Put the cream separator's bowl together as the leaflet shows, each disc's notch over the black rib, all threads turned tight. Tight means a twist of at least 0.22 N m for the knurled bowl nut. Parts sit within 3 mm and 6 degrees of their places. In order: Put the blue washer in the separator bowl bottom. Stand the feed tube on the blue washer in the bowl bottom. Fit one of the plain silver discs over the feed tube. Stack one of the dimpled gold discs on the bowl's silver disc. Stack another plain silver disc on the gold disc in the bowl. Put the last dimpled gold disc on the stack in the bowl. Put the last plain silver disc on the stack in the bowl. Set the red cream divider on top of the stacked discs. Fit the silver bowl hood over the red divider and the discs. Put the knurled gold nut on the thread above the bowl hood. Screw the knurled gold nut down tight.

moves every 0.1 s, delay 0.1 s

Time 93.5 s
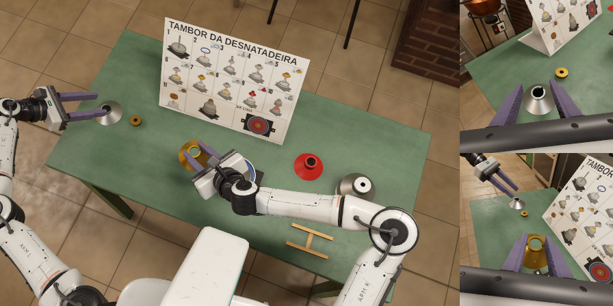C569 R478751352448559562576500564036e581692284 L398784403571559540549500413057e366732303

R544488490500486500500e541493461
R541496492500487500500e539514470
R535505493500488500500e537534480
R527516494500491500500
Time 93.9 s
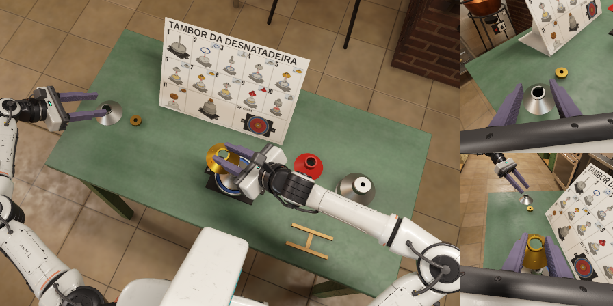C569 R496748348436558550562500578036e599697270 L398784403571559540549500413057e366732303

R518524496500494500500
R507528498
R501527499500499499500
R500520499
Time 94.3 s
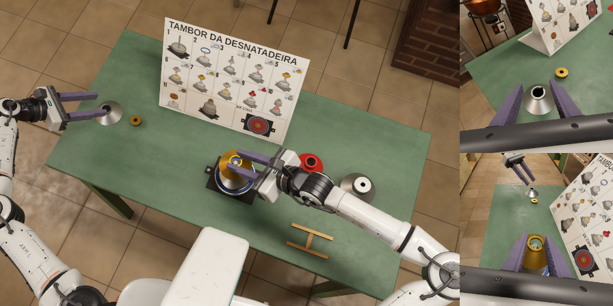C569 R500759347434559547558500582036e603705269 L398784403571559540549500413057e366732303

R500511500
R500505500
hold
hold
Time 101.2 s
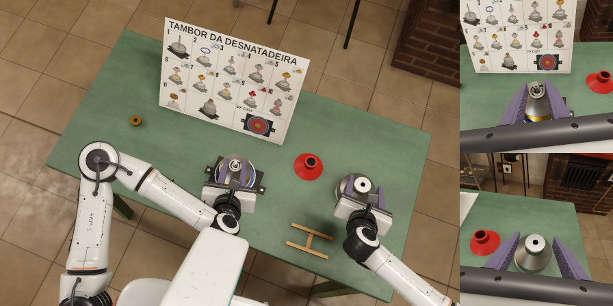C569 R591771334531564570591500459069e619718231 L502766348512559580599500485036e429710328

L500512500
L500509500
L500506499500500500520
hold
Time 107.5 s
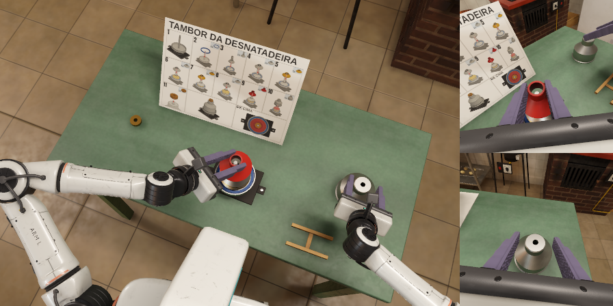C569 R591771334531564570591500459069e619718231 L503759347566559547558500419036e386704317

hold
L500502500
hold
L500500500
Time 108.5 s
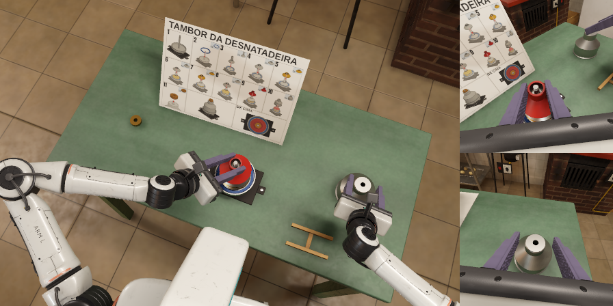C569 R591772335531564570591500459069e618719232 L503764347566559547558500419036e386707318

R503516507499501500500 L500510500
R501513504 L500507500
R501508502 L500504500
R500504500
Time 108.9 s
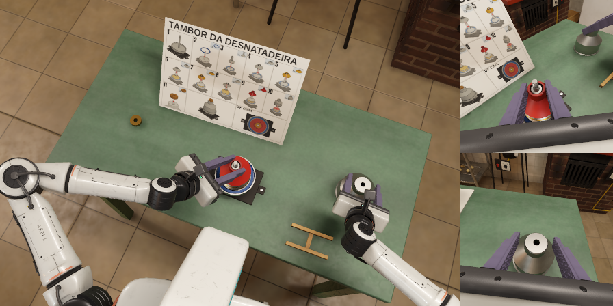C569 R592778338532565569591500458069e618719235 L503768347566559547558500419036e386710318

hold
hold
R500500500500500500460 L500500500500500500521
R500500500500500500460
R500499500500500500460
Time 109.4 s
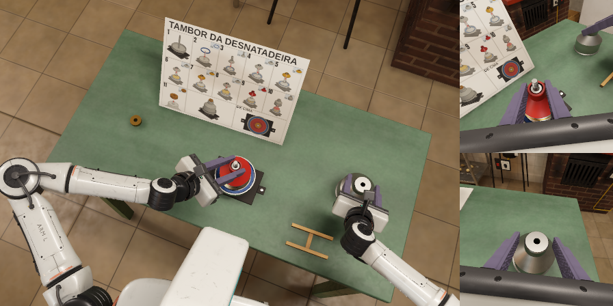C569 R592779338532565569591500458069e618719235 L503768347566559547558500419036e386710318

hold
R500500500501500500460
R500500500501500500490
R500500500500500500490
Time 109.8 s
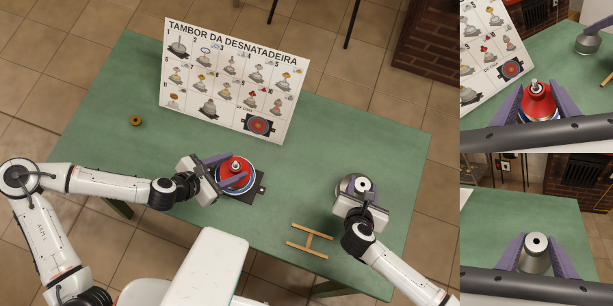C569 R592779338532564570591500458049e618719235 L503768347566559547558500419057e386710318

R500500500500500500490
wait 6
R500495500 L499494499
R497489501500499500500e500494499 L496488497e496488495
R486478502500496500500e499491502 L488481492
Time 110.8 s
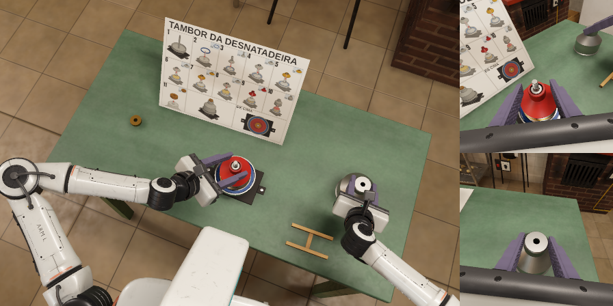C569 R592777338532564570591500459049e618718235 L503765347566559547558500419057e385708317

R473470503500493500500e498486506 L479479487500500501500
R457465506500489500500 L470485490499496502500
R444463508500485500500 L464495499496491504497
R438464508500484500500 L459501516492484508500
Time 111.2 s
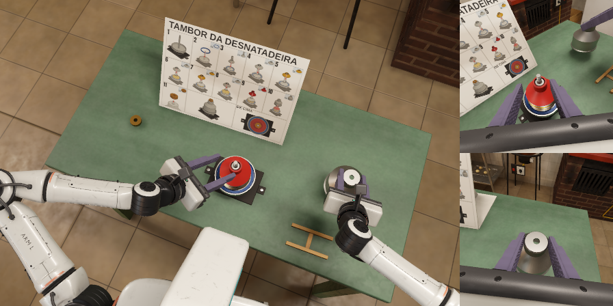C569 R574762340520565574596500474049e616711240 L491759343561562550563500423057e375704309

R437464508501483500500e488474527 L455503531489477511500e500483493
R436464508501483500500e485472526 L452503538487473512500e507481498
R436463508501483500500e482472526 L450504539485472511500e510484501
R436464508500483500500e480473526 L450504539484472509500e511489504
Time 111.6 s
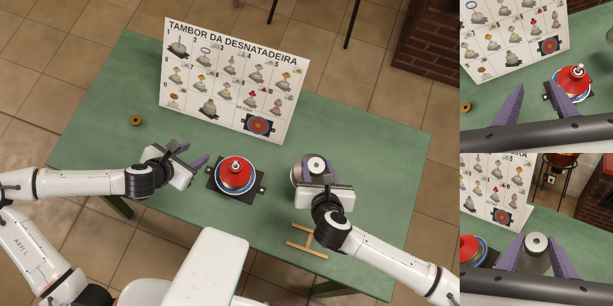C569 R547747343501564577600500498049e610700253 L470760358530579553587499451054e377697307

R437466508500483500500e478475525 L451504538484471507500e513492507
R437473507501483501500e477480525 L451511536483471506500e514497510
R437481506501483501500e476485526 L452518535482471504500e515503513
R440492506501484500500e476491527 L453527535482472501500e515510516
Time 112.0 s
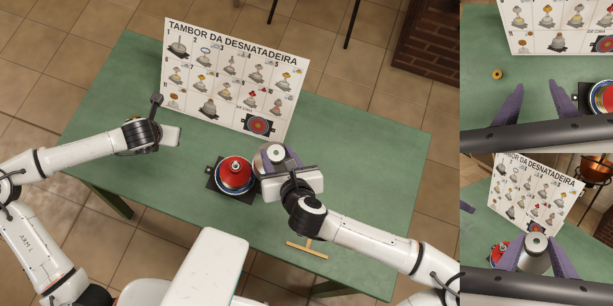C569 R519735346482565574597500524049e599690265 L449765374503593537600500492054e382696311

R446502506500485500500e478496526 L454533535483472499500e517515518
R462513504500489501500e485503520 L457534534484473498500
R479521502500494501500 L461533532485475497500
R491527501 L468532527488478496500
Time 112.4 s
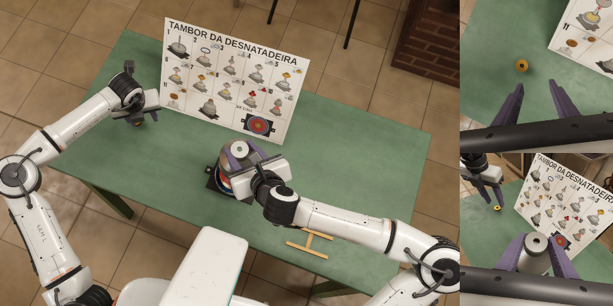C569 R501740348470564570592500539049e592690274 L430779388497599510595500532054e391705320

R497531500500499500500 L474531523491482496500
R500527499 L482526515495489498500
R501519499 L492517508498495499500
R501509499 L498508503
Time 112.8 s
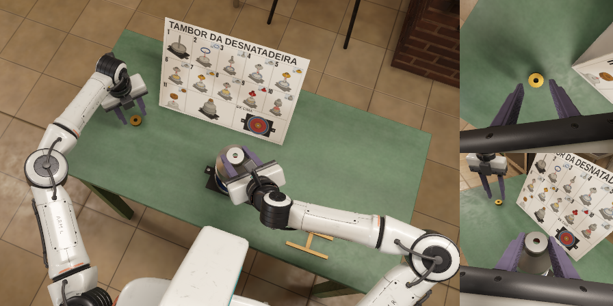C569 R501751348469564570592500540049e592696278 L423790395500600499587500549054e398714325

hold
R500500500
hold
hold
R500502499
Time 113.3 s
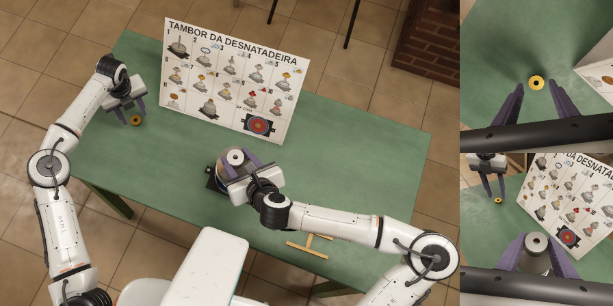C569 R501752348470565570592500540049e592697278 L423791395500600500587500549054e398714325

R501504499e500500500
R501508499e500502501
R500511500501500500500e500506503
R500515500e500508504
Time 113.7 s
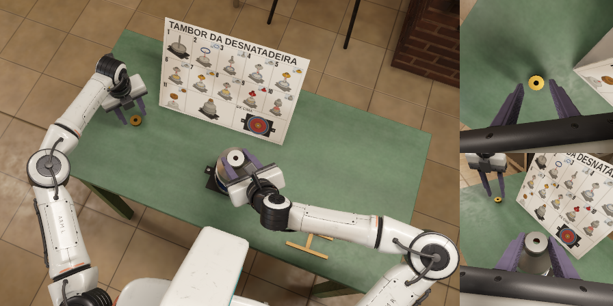C569 R501754348470564570592500540049e592698279 L423791395500600500587500549054e398714325

R500514500
R500514499 L500503500
R500514499 L500508500
R500513500 L500514500
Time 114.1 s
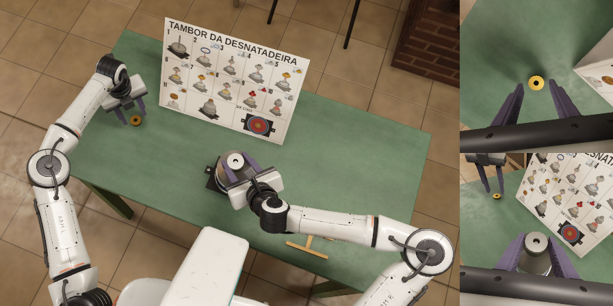C569 R501761348470564571592500540049e592702280 L423792395500600500587500549054e398715325

R500512500 L500517501
R500509500 L500515501
R500505500 L500510500
R500502500
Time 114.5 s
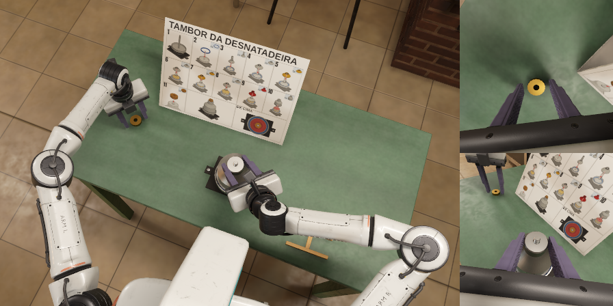C569 R501765348470564571592500540049e592705281 L422798395500600500587500549054e399718325

L500501500
hold
R500500500500500500521 L500500500500500500460
L500500500500500500460
L500500500500500500460
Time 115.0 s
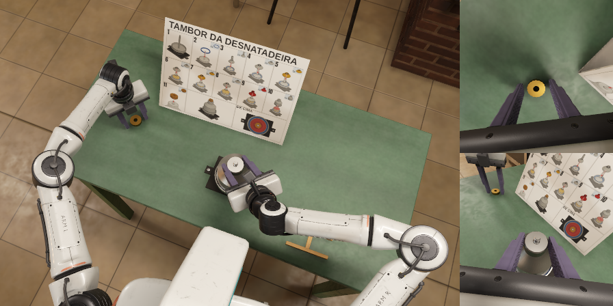C569 R501766348470564571592500540049e592705282 L422799395500600500587500549054e399718325

hold
L501500499500500500490
L501500499500500500490
L500500500500499500490
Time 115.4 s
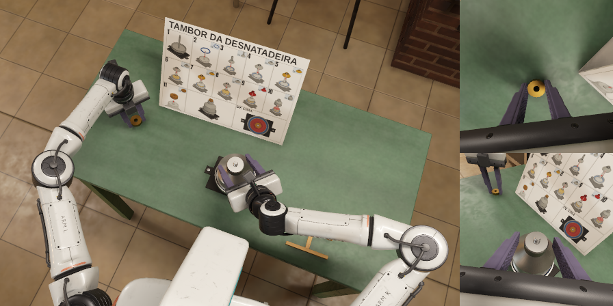C569 R501766348470564571592500540070e592705282 L423799395500600500587500549035e399718325

hold
L500500500500500500500
hold
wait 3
R501493498 L500496500
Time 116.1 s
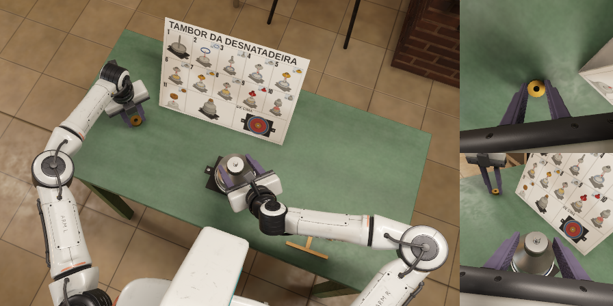C569 R501766348470564571592500540070e592705282 L423799395500600500587500549035e399718325

R503485494e503488492 L502492499
R507480484e509484485 L511483494
R513479475e518487477 L521476487
R524486477500497501500e528497466 L533472479
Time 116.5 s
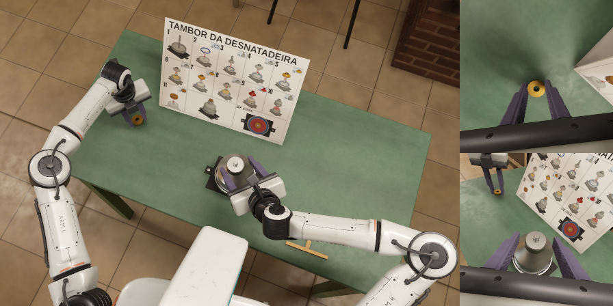C569 R504758342469564571592500540070e596700275 L427793393500600500587500549035e397714324

R534495485501493501500e536508455 L543471473
R544500497501489501500 L547471470
R550501505501487501500e534515441 L547472470
R548503509502487501500e523513450 L542476474
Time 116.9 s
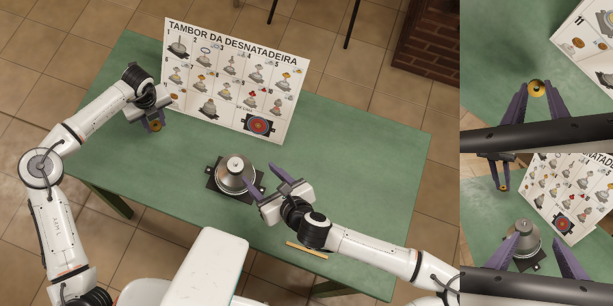C569 R522757339458562566585501553070e612705253 L447780380500600501587500549035e398705323

R542505509503488501500 L536480477
R540509509502489501500 L533481479
R539516508502490500500 L539477476
R535522506502490500500 L546473472e525480499
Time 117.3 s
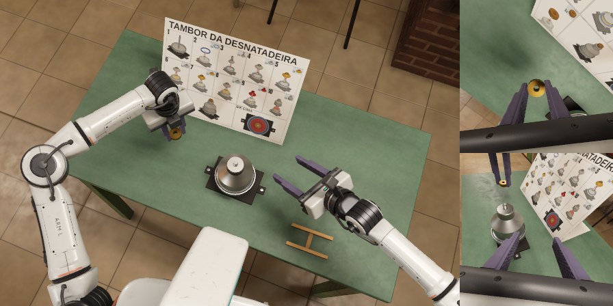C569 R540761343447559560575501566070e617713240 L463771370500600500587500550035e404699323

R523520503501493500500 L550471469
R510514501 L550471469
R502507501500499500500 L549475469
R500503500 L548479470
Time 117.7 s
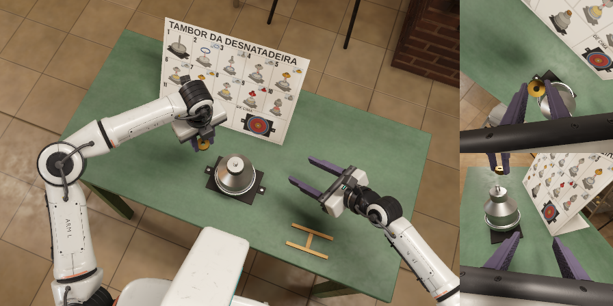C569 R546768344442558557571500571070e618718238 L484759357500600500587500549035e418691322

L544486473
L537492476
L525498484
L513501492
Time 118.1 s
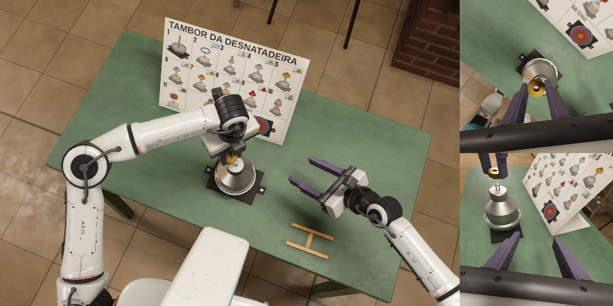C569 R546768344442559557571501571070e618718238 L500755347500600500587500549035e430688320

hold
L501501499
hold
hold
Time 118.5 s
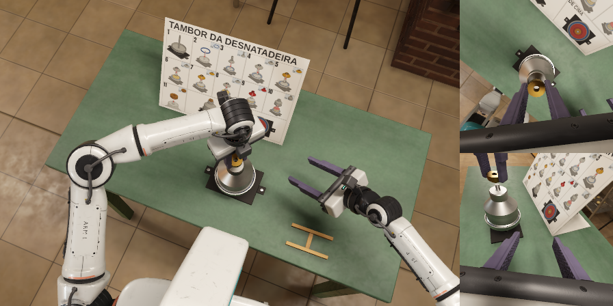C569 R546768344442559557571500571070e618718238 L501756346500600500587500549035e431688320

hold
L499500501
L499500502
L500501502
L500503501
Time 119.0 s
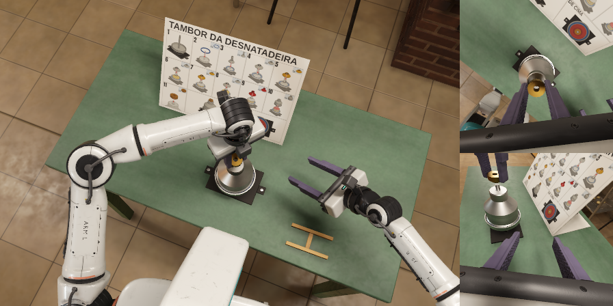C569 R546768344442559557571500571070e618718238 L501756346500600500587500549035e431688320

L500504500
L500505500
L500505500
L500505500
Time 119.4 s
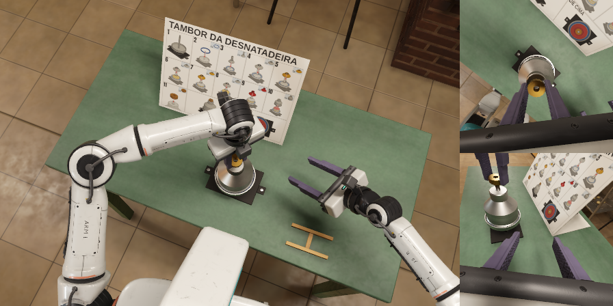C569 R546768344442559557571500571070e618718238 L501758346500600500587500549035e431689321

L500505500
L500505500
L500505500
L500504500
